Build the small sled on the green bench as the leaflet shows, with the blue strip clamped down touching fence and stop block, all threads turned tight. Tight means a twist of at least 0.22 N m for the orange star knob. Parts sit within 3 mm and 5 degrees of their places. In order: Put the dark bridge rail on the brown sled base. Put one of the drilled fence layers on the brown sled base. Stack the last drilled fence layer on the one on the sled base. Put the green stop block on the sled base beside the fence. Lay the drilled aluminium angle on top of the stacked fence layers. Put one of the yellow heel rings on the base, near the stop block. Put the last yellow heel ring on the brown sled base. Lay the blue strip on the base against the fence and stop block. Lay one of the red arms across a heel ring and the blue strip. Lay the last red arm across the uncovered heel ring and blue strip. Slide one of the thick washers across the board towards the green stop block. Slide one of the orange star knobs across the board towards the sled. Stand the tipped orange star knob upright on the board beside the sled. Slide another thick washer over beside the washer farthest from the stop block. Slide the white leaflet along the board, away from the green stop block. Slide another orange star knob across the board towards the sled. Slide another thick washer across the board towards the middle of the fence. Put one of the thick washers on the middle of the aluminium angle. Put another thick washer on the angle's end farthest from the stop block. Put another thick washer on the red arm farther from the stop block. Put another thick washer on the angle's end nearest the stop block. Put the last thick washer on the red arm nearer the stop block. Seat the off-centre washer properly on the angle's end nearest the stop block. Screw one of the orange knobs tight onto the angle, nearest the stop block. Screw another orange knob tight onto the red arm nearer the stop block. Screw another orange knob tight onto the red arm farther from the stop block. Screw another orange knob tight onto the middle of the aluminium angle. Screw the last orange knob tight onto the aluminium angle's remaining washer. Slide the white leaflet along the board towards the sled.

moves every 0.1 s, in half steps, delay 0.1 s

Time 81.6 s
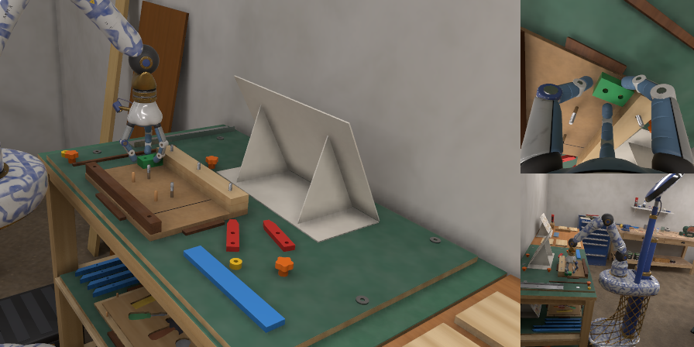C523 R433633577500600500583500555047t500469647i527515646m472516646e377516552

R516446560500540500500t500506498i493496497m507496497
R521474582500562500500t500502500i497498500m504498500
R525496597500572500500t500505499i494497499m505497499
R527504603502574499500t500507498i491495497m508495497
R528506607502574499500t500499500i500500501m499500500
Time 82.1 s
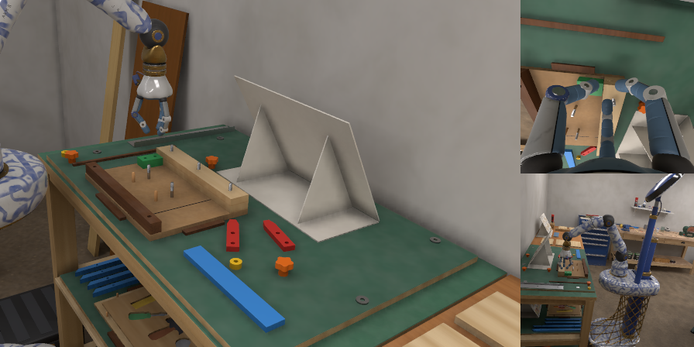C523 R437622594500600499599500517029t500478646i519511646m480511646e375519559

R529506609502574499500t500498501i503501501m499501501
R529506609504574499500
R529506609504574499500t500499501
R528504605504572499500i501501500
R525506597504566499500
